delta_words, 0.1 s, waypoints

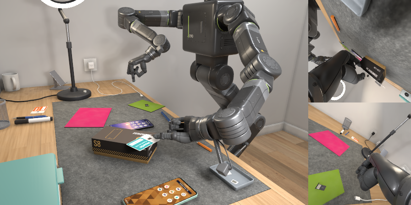R -97 265 1120, -18 98 -9, -98 -19 -11, 0, tips 21 44 80, 18 48 125, 6 44 74, -10 40 66, -22 39 60. L 18 316 614, -97 14 17, -22 -46 -86, 12, tips 15 -29 124, 15 -68 125, 6 -44 73, -10 -41 65, -22 -40 59. Camera 377, 0 32 95, 100 -1 0

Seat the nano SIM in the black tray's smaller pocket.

R down 1 tipaway 0t500500500i500501500m500500501r500499501l500499501 L right 3 down 1 near 1 tipaway 0 close 2t500500500i500503500m500501501r500501501l501500500
